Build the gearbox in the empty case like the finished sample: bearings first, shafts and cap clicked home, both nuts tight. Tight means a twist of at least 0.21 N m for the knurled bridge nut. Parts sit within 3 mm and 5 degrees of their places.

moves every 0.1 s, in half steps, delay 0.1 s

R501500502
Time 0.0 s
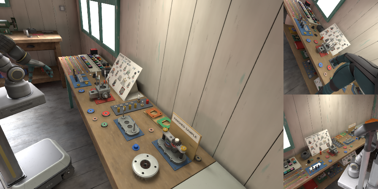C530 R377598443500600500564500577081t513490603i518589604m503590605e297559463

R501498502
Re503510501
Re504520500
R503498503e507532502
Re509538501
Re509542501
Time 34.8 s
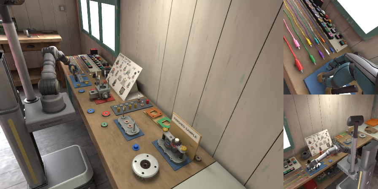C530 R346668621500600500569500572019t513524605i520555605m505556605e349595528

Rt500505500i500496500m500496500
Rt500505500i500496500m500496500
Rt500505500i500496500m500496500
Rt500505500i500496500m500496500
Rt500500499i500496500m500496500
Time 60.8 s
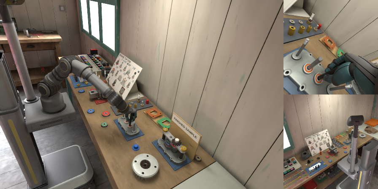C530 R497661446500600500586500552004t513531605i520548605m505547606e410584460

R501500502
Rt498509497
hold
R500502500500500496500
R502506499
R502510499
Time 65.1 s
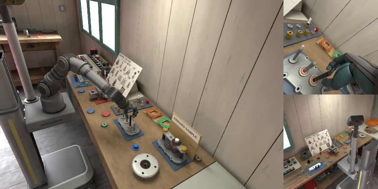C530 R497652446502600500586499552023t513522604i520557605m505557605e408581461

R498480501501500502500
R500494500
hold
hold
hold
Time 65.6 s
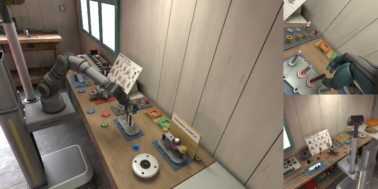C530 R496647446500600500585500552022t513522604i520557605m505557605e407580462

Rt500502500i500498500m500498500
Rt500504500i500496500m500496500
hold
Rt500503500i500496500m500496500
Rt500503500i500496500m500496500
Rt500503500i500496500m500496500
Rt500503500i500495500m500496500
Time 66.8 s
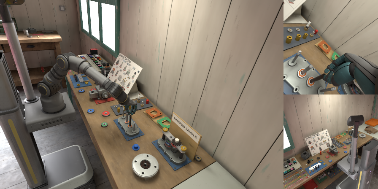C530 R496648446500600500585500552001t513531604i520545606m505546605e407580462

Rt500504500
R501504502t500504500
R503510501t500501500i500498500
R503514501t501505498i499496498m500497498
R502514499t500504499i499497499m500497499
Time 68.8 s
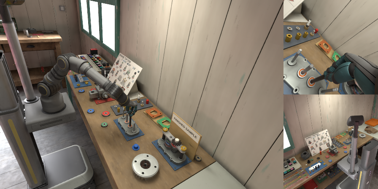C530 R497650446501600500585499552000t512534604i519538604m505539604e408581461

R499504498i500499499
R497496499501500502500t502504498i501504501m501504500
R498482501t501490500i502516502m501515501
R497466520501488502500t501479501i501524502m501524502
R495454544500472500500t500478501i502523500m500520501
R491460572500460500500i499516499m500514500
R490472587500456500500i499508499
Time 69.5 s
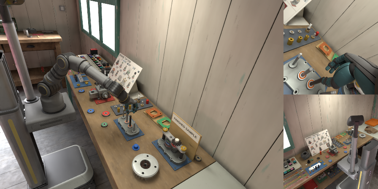C530 R496644450500600500580500560033t513516605i521562606m506562606e407580462

R487484597500454500500
R488492599500454500500
R488494599500454500500
R488498600500456500500
R488498599500456500500
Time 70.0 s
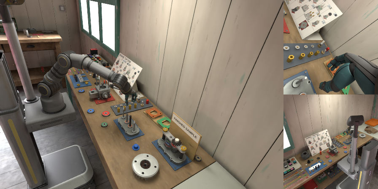C530 R494641468500600500558500581042t512512605i520567605m506566605e407579466

R488500599500456500500
R489500585501464502500
R492500569501476502500
R495500543
R497500520500496500500
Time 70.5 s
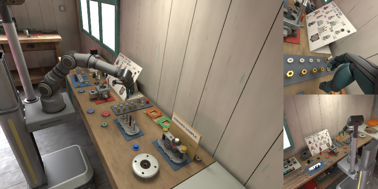C530 R492641488500600500533500594042t512512605i520567605m506566605e410581470

hold
hold
hold
B500498500
B500492500
B500482500
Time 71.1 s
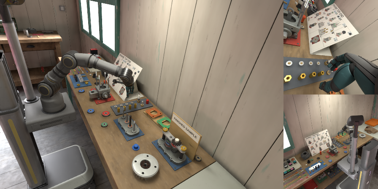C530 R492641490500600500531500595042t512512605i520567605m506566605e410581470

B501472499
R503500497 B501462499
B501453499
B501445499
B501439499
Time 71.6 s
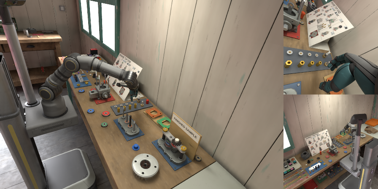C530 R500641478500600500531500595042t512512605i520567605m506566605e418581458

B502434499
B502430499
B502428499
B501427499
B501428499
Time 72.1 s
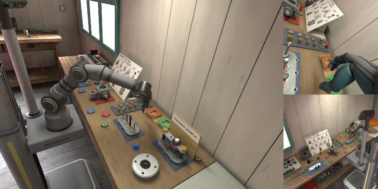C530 R519641449500600500532500595042t512512605i520567605m506566605e437581429

B501430499
B502435499
B502440499
B501447499
B500454499
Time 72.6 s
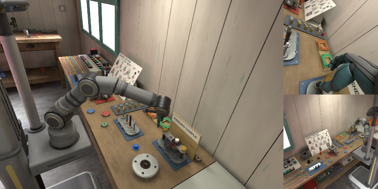C530 R540641417500600500532500595042t512512605i520567605m506566605e459581396

B500463499
B501473500
B501484500
B500493500
hold
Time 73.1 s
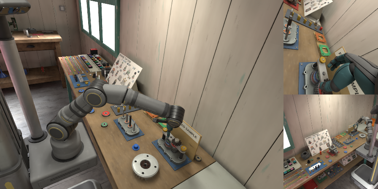C530 R548641404500600500532500595042t512512605i520567605m506566605e466581385

B500499500
B501498500
B500496500
B500496500
B500495500
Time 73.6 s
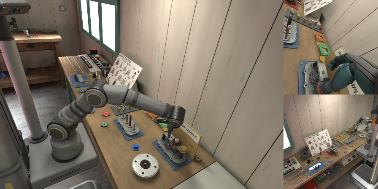C530 R549641403500600500532500595042t512512605i520567605m506566605e466581384

B500494500
B500492500
B500492500
B501492500
B500491500
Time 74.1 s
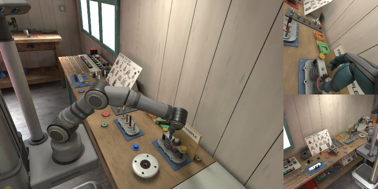C530 R550641400500600500532500595042t512512605i520567605m506566605e468581382

B500490500
B500489499
B501489499
B500489500
B500489500
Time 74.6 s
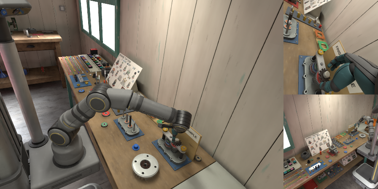C530 R553641396500600500533500595042t512512605i520567605m506566605e472581376

B500489500
B501489500
B500489500
B500488500
B500489500
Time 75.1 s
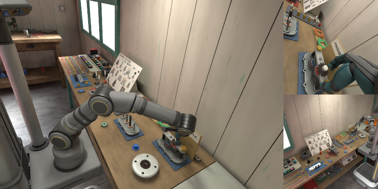C530 R556641391500600500532500595042t512512605i520567605m506566605e475581372

B501489500
B500490499
B500490500
B500490500
B501491500
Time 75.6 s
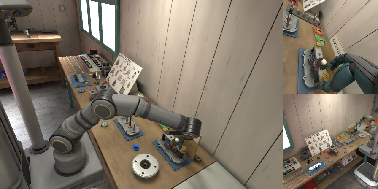C530 R559641387500600500533500595042t512512605i520567605m506566605e477581368

B500492499
B500492500
B500493500
B500494500
B500495500
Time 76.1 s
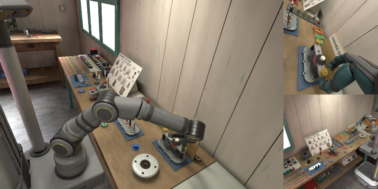C530 R562641383500600500533500595042t512512605i520567605m506566605e480581364

B500496500
B500497500
B500498500
hold
hold
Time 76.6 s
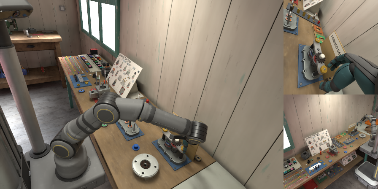C530 R563641381500600500533500595042t512512605i520567605m506566605e480581363

hold
hold
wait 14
R511504483506504500500t500505500i500497500m500497500
R521510464514510497500t500507500i500495500m500495500
R539522451520516497500i500495500m500495500
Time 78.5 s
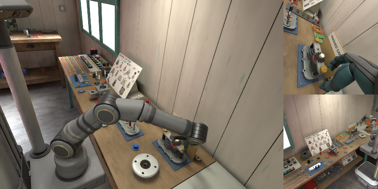C530 R563642380500600501534499594039t512514605i520565605m506565605e481581362

R552532451526518497500t500506500i500495500m500495500
R563544468528520496500t500506500i500495500m500495500
R568552487530520495500i500495500m500495500
R568554511530522495500t500506500i500495500m500495500
R564554527530522495500t500505500i500495500m500495500
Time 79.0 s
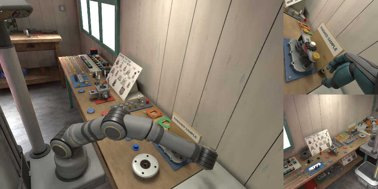C530 R577651374505597523547478585021t512523605i520557605m506556605e490593354

R558554540528522496500t500506500i500495500m500495500
R551554549528520496500t500506500i500494500m500495500
R545554558524516495500t500506500i500494500m500495500
R540550562518512496500t500506500i500494500m500495500
R536550568t500507500i500494500m500495500
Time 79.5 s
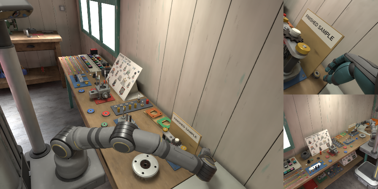C530 R588662385512591540557461572005t513531605i520548606m506549605e496605354

R530546570504504499500i500494500m500495500
R523540562t500504499i500495499m500495500
R514530550t500505498m500498499
R507518531t501507497i499496498m499497498
Rt501505498i499498499m500499499
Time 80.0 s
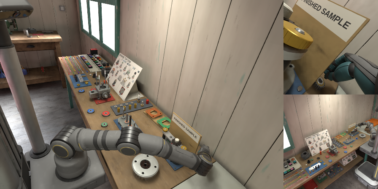C530 R593670396513590541558459571000t513536605i520543605m506544605e500613358

hold
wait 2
R499504498
R497508499
R497512499
R497514499
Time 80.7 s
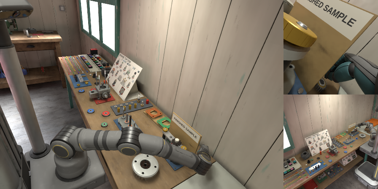C530 R593671397513590541558459571000t513537604i520543605m506544605e500614359

R499514498
R499514498
R500514500
R500514500
R500512500
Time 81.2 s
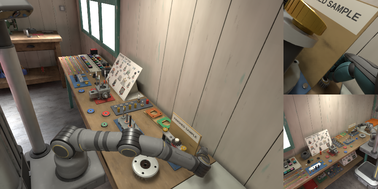C530 R593674397513590541558459571000t513537604i520543605m506544605e500616359

Rt501507499i499497499m499498499
R500498500t501510497i499496498m499496498
Rt501511497i499495498m499495498
Rt501507498i499496499m500496499
Rt501507497m500496498
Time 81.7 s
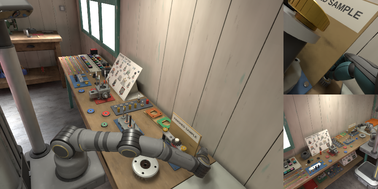C530 R593675397513590541558459571000t512539604i520543605m505545605e501616359

Rt501509497i498495498
Rt501507497
R499500498t501511496i499494498m499495498
R497500493
R495500487498500501500
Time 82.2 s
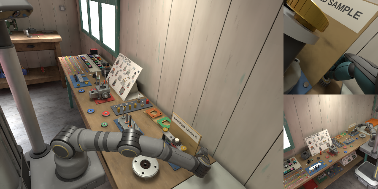C530 R593675397513590541558459571000t512539604i520543606m505545605e501616358

R493500477494504500500
R491500471487506500500
R489500466484508502500
R489500466484508502500
R491500465484510502500t501508497i498496498
